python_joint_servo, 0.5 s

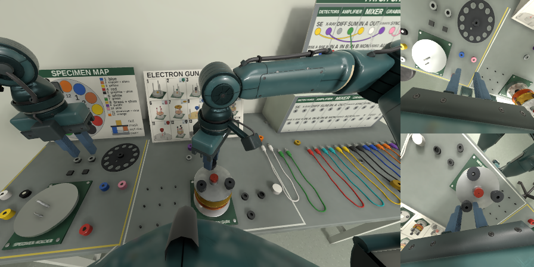R joints 105 28 -94 120 103 -86 -143, 338 -56 157, 0 0 -100, -81 59 0, 26. L joints 99 65 -83 120 -78 102 -115, 374 270 190, 0 0 -100, 16 -99 0, 29. Torso joints 382. Base. Camera 112 -7 466, 73 -6 -68, -9 -100 0
right.servo_j([1.839, 0.489, -1.640, 2.095, 1.799, -1.500, -2.494])
right.gripper.move(0.026)
left.servo_j([1.736, 1.141, -1.444, 2.093, -1.366, 1.776, -2.006])
left.gripper.move(0.029)
torso.move(0.382)
base.move(0.000, 0.000, 0.000)

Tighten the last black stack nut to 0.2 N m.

right.servo_j([1.930, 0.475, -1.730, 2.090, 1.854, -1.424, -1.439])
right.gripper.move(0.000)
left.servo_j([1.738, 1.143, -1.442, 2.093, -1.364, 1.778, -2.007])
